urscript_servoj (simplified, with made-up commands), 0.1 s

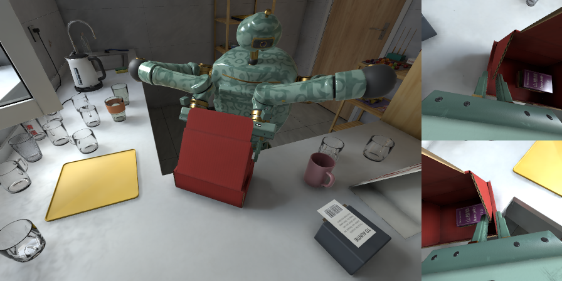R joints 129 38 -97 132 -147 103 62, 538 -120 917, 64 2 -77, 3 -100 0, 18. L joints 142 31 -110 131 -138 93 78, 533 104 917, 64 2 -76, 4 -100 1, 19. Torso joints 141. Base. Camera 1037 171 1369, -73 -31 -61, -38 92 -1
right: servoj([2.2483, 0.6697, -1.6859, 2.3058, -2.5669, 1.8032, 1.0816])
right: rq_move(212)
left: servoj([2.4800, 0.5336, -1.9144, 2.2870, -2.4127, 1.6242, 1.3691])
left: rq_move(212)
set_torso([0.141])
set_base([0.000, 0.000, 0.0000])

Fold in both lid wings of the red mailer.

right: servoj([2.2701, 0.6790, -1.6747, 2.3218, -2.5431, 1.8167, 1.0643])
left: servoj([2.5022, 0.5428, -1.9004, 2.3020, -2.3839, 1.6353, 1.3484])
set_base([0.000, 0.000, 0.0005])
